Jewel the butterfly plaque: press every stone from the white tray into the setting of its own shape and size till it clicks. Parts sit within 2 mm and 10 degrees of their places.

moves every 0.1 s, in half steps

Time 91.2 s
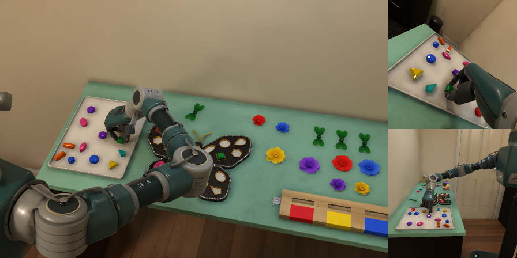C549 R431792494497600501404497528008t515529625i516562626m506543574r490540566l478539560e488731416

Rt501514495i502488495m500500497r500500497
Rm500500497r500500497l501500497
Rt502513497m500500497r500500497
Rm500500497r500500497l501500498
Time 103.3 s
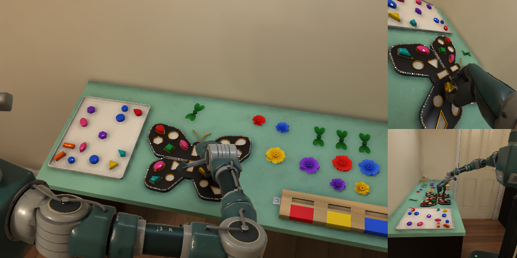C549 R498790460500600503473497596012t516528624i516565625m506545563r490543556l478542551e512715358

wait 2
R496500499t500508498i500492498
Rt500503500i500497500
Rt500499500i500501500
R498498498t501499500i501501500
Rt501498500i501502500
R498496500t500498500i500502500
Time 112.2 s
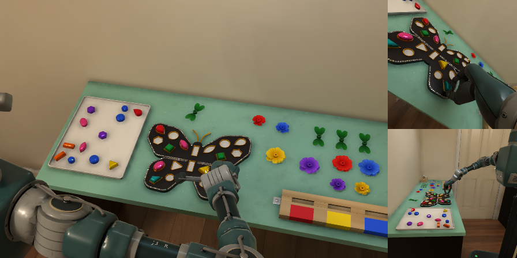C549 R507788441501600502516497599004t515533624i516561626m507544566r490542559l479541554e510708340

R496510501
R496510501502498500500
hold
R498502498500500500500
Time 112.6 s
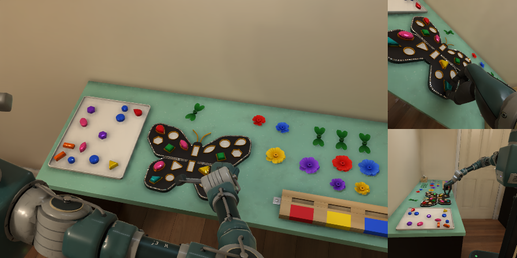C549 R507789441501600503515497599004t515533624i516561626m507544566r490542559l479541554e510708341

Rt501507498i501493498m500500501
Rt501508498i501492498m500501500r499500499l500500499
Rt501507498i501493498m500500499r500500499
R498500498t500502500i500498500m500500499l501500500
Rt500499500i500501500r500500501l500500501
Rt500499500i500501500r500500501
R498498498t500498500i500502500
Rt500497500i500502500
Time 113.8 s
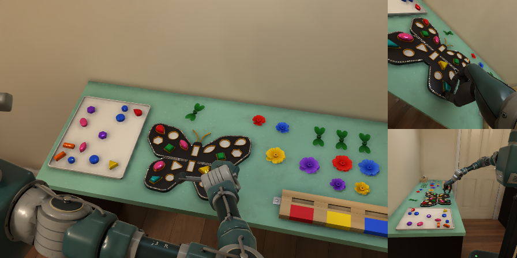C549 R507788441501600503515497599013t515528625i516567626m507544566r490542559l478541554e510708340

R497484519m500500505r499501503
R495492527m499500504r500500502
R495498529r500500502l500500502
R497504519i499499500m500500502
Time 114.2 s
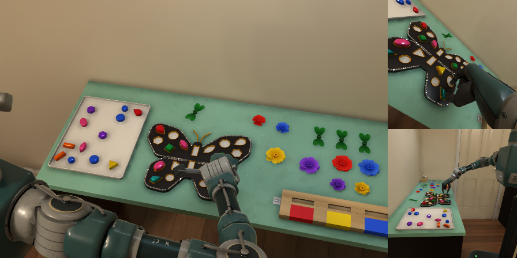C549 R507785447501600503516497599013t515527625i516567626m506543573r490542563l478540557e511709344

R497512505r500500502
R498516498r500499501l501499501
R497520496r500499501
R498524498r500499501
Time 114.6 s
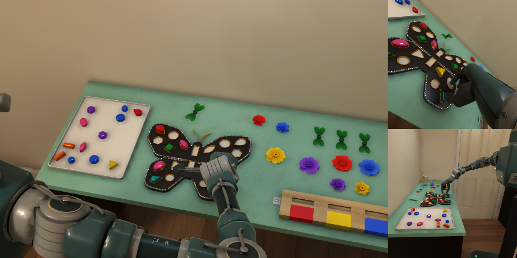C549 R507786448501600503516497599013t515527624i515566626m507543574r490541565l478540559e511710345

R500526498r500499501
hold
Rt501500501
hold
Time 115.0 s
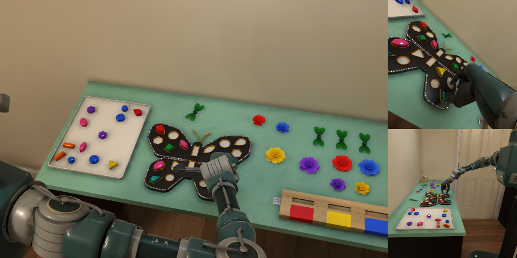C549 R507786448501600503516497599012t515528624i515566626m507543574r490540566l479539559e511711345

hold
R497508496t501494501i500505500
R494490499t501491501i500506500
R476482504502504500500t501489501
R453476510502508500500t500494500
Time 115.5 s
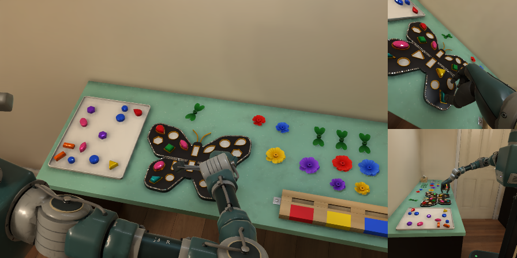C549 R505785448501600502517498599022t516520625i515572626m507543574r490540566l479539559e511710345

R427484515502508500500t500500499e504504522
R412490521500508500500
R405496525500508500500
R401500525500508500500t499501500
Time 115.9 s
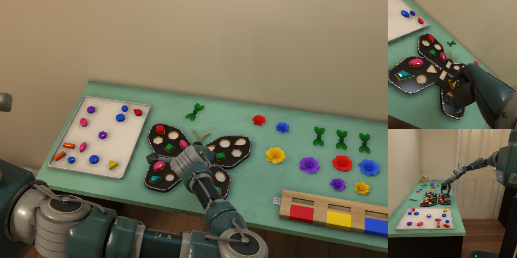C549 R488782452501600503523497597023t516520624i515572626m507543574r490540566l479539559e512714352

R401500525500508500500
R399498526500508498500
R399498526500508498500
R399500524500508500500e483542586
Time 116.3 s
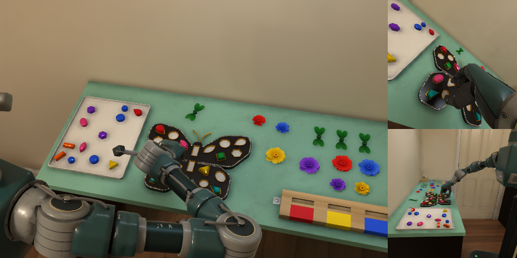C549 R467782458502600503529497596022t515521624i515572626m507543574r490540566l479539559e510724368

R401500523500508500500
R401500525500508500500
R401502525500508500500
R401502525500508500500e449542594
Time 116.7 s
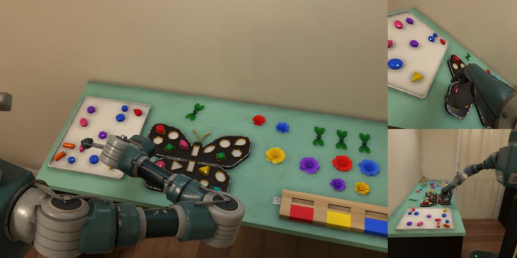C549 R446782464501600503535497594022t515521624i515572626m507543574r490540566l479539559e503734388

R404504523500508498500
R414506521500508498500
R436514515500508500500
R457522510500506500500
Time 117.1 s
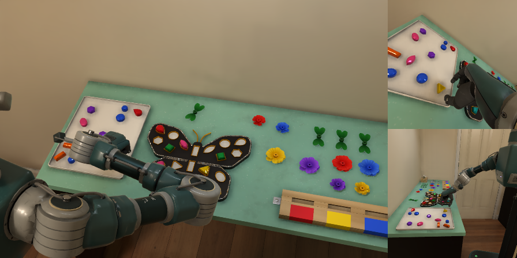C549 R429784468502600503541497591022t515521624i515572626m507543574r490540566l479539559e491742404

R478530504
R492532501e494508499
R498528500
R498520500
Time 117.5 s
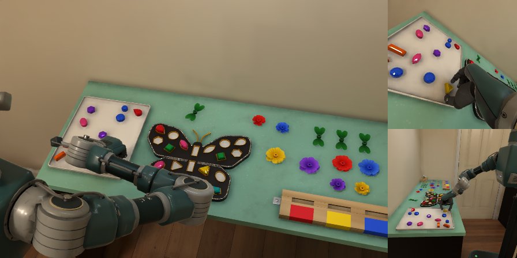C549 R426790469502600503542497591022t515521624i515572626m507543574r490540566l479539559e488745405

R498510498
hold
hold
Rt500502500i500495499
Rt500504500i500493499
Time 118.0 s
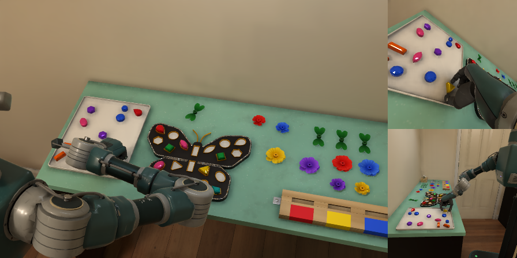C549 R426791469502600503542497591021t515521624i515571626m507543574r490540566l479539559e488745405

Ri500494500
Rt500504500i500496500
Rt500504500i500495500
Rt500504500i500495500
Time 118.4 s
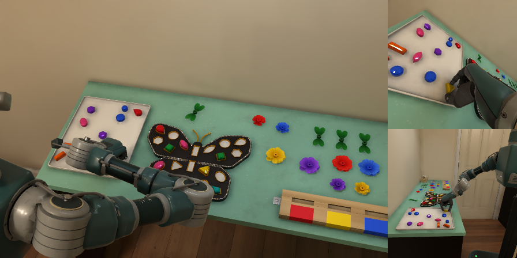C549 R426791469502600503542497591014t515525624i515565626m507543574r490540566l479539559e488745404

Rt500502500i500498500
Rt501506498i501495498m500500499r500500499
Rt501511498i502491497m500500497r500500497l500500497
Rt501512497i502489496
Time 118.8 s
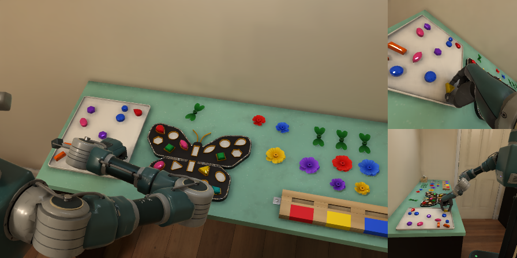C549 R426791469502600503542497591013t515526624i516563625m507543572r490540564l479540557e488745404

Rt501512497m500500497r500500497l501500497
Rt501512497i501489497m500500497r500500497l501501498
Rm500500497r500500497l501501498
Rm500500497r500500497l500500498
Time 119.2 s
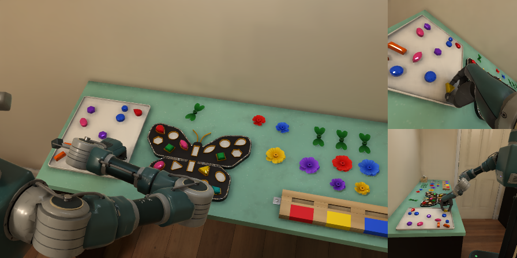C549 R426792469502600503542497591012t515526624i515563625m507543568r490540560l479540554e488745404

Rm500500497r500500497l500500498
R498498500
R498484500m500500497r500501498l500501498
R502468500500502500500
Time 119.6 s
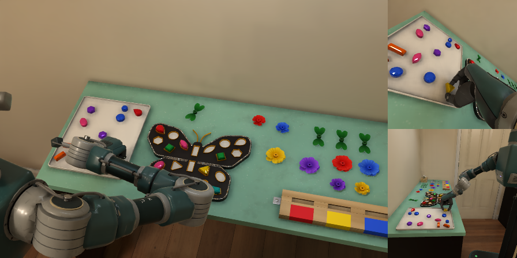C549 R426789469502600503542497591012t515526624i515563625m507544565r490541558l479541552e488745405

R518462497500508500500
R540466495500514500500m500501499r499501499l500501499
R566474495500516500500e535474469
R582484494500514498500e545470456
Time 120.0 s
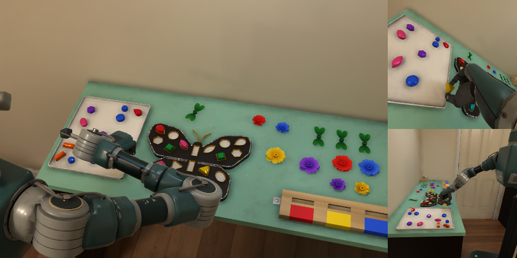C549 R438783468502600503550497586013t515526624i515563625m507544563r490541557l478542551e493741402

R590492492500514498500m500501499r500502499e545472445
R592496492500516500500e543474442
R594498492500516500500e538472441
R594500492500516500500
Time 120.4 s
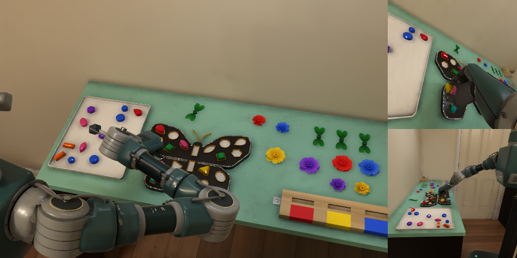C549 R455782467502600502559497581013t515526624i515563625m507545562r490543556l478542551e502735390

R590502492500516500500
R582506494500514498500
R560510496500512498500
R538514497500512500500
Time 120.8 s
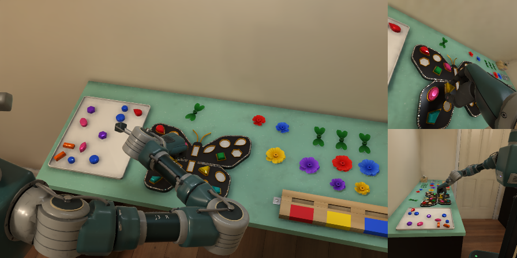C549 R474784465503600501568497574013t515526624i515563625m507545562r490543556l478542551e506732380

R518514497
R504514499
R498512498
R496508501
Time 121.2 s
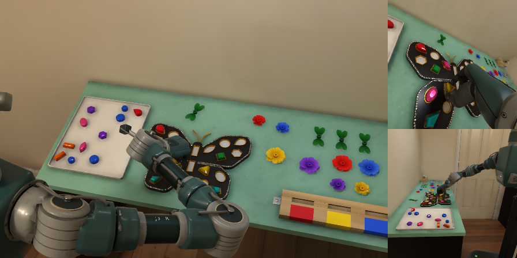C549 R476787465503600502569497572013t515526624i515563625m507545562r490543556l478542551e506732379

R498504500
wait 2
R498498498
hold
R498502498
